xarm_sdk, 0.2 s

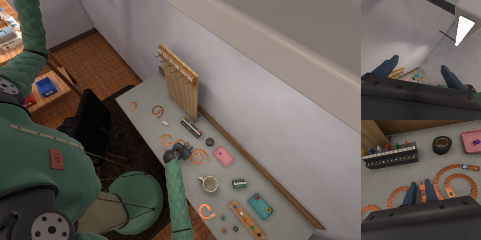R 601 -98 20, 70 13 -70, 18 -98 0, 23. L 515 384 854, 53 -84 -7, -79 -52 32, 110. Camera 387 -382 1066, 25 40 -88, 79 -61 -6
right.set_servo_cartesian([600.9, -98.0, 20.1, -180.0, -45.3, 10.1])
right.set_gripper_position(177)
left.set_servo_cartesian([514.6, 384.1, 853.7, 102.4, -71.0, 20.5])
left.set_gripper_position(850)

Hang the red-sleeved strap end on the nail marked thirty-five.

right.set_servo_cartesian([600.7, -97.3, 17.7, -180.0, -45.3, 10.1])
left.set_servo_cartesian([514.7, 384.1, 853.7, 102.5, -71.0, 20.4])
